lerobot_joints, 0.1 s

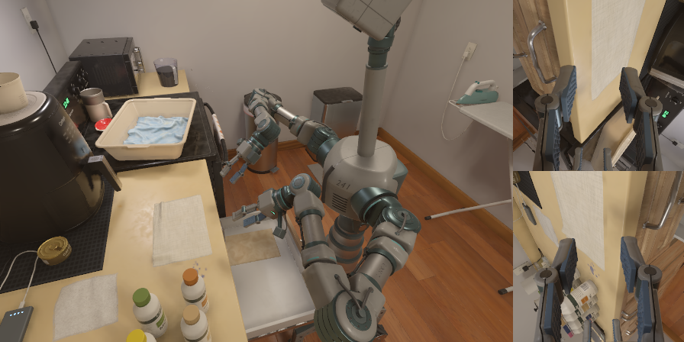R joints 121 59 -87 143 -114 74 -7, 463 -144 541, 74 26 -62, -64 -1 -76, 40. L joints 107 40 -73 140 -122 91 1, 461 67 541, 75 -25 -61, 64 2 77, 40. Torso joints 220. Base. Camera 568 614 1170, -21 -75 -62, -97 26 1
{"right_j1.pos": 120.8, "right_j2.pos": 59.2, "right_j3.pos": -86.8, "right_j4.pos": 143.2, "right_j5.pos": -114.4, "right_j6.pos": 73.8, "right_j7.pos": -7.2, "right_grip.pos": 42, "left_j1.pos": 106.8, "left_j2.pos": 40.1, "left_j3.pos": -72.7, "left_j4.pos": 140.2, "left_j5.pos": -121.5, "left_j6.pos": 91.3, "left_j7.pos": 1.5, "left_grip.pos": 42, "t1.pos": 219.9, "forward.pos": 0.0, "left.pos": 0.0, "turn_left.pos": 0.0}

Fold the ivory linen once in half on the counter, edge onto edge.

{"done": true}
